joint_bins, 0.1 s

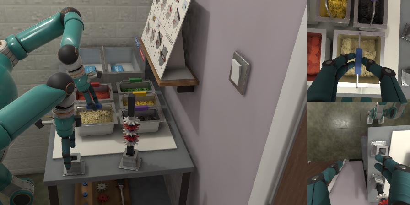R joints 114 108 -62 128 -64 97 140, 363 -328 990, 0 0 -100, 0 100 0, 77, tips 0 -47 146, 12 46 147, -12 46 147. L joints 139 48 -86 117 -87 82 9, 449 5 955, 34 0 -94, 0 -100 0, 13, tips 0 15 146, 12 -15 147, -12 -15 147. Torso joints 374. Base. Camera 438 -1108 1631, 19 84 -51, 98 -19 5

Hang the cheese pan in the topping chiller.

128 128 128 128 128 128 128 155 128 128 128 128 128 128 128 128 128 128 128 128 128 128 128 128 0 128 125 126 128 131 126 128 131 127 128 128 128 128
